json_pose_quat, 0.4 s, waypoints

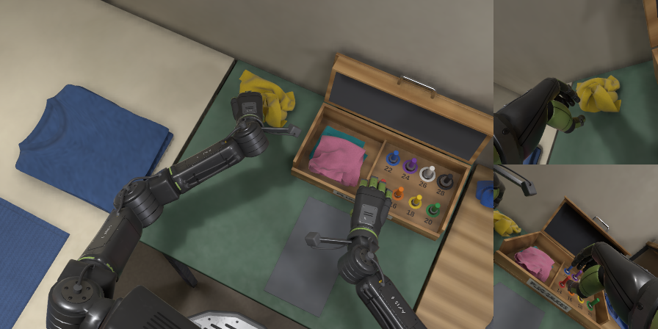R 556 -168 1003, 47 9 -88, 87 16 48, 31, tips 15 24 124, 21 70 125, 4 70 125, -13 70 122, -27 73 110. L 664 171 924, 16 12 -98, -84 -50 -20, 28, tips 15 -25 124, 21 -69 125, 4 -68 125, -12 -69 122, -28 -71 109. Base. Camera 84 -174 2371, 29 19 -94, 45 -89 -4
{"right": {"position": [0.556, -0.168, 1.003], "rotation": [0.157, 0.622, 0.744, 0.189], "gripper": 0.031, "thumb": [0.015, 0.024, 0.124], "index": [0.021, 0.070, 0.125], "middle": [0.004, 0.070, 0.125], "ring": [-0.013, 0.070, 0.122], "little": [-0.027, 0.073, 0.110]}, "left": {"position": [0.664, 0.171, 0.924], "rotation": [0.091, -0.865, 0.493, -0.040], "gripper": 0.028, "thumb": [0.015, -0.025, 0.124], "index": [0.021, -0.069, 0.125], "middle": [0.004, -0.068, 0.125], "ring": [-0.012, -0.069, 0.122], "little": [-0.028, -0.071, 0.109]}, "base": [0.000, 0.000, 0.000]}

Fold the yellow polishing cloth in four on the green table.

{"right": {"rotation": [0.157, 0.622, 0.744, 0.188]}, "left": {"position": [0.671, 0.168, 0.919], "rotation": [0.087, -0.874, 0.476, -0.038], "index": [0.021, -0.068, 0.126], "middle": [0.004, -0.069, 0.125]}}
